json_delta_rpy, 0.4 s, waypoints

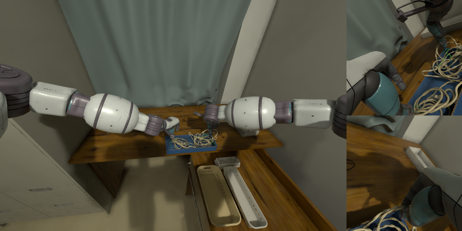R 783 -270 177, 0 -1 -100, 75 -66 1, 0, tips 22 55 152, 24 73 154, 9 55 81. L 718 -9 223, 22 -13 -97, -84 47 -26, 21, tips 21 -29 153, 22 -87 155, 9 -55 93. Base. Head 0 36. Camera 173 0 751, 81 0 -58, 0 -100 0

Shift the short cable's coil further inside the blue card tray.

{"right": {"position": {"x": 0.1, "y": 0.1, "z": -0.6}, "rotation": {"roll": 0.2, "pitch": 0.3, "yaw": 0.5}, "thumb": {"thumb_x": 0.1, "thumb_y": 3.4, "thumb_z": -1.1}, "index": {"index_x": 0.9, "index_y": -2.9, "index_z": -0.8}, "middle": {"middle_x": 0.0, "middle_y": 0.0, "middle_z": 0.2}}, "left": {"position": {"x": 1.2, "y": -5.1, "z": 0.9}, "rotation": {"roll": -0.7, "pitch": 0.9, "yaw": 0.8}, "grip": 0.17, "thumb": {"thumb_x": 0.1, "thumb_y": -1.0, "thumb_z": 0.0}, "index": {"index_x": -0.3, "index_y": 0.4, "index_z": 0.0}, "middle": {"middle_x": -0.1, "middle_y": -0.2, "middle_z": 0.3}}}
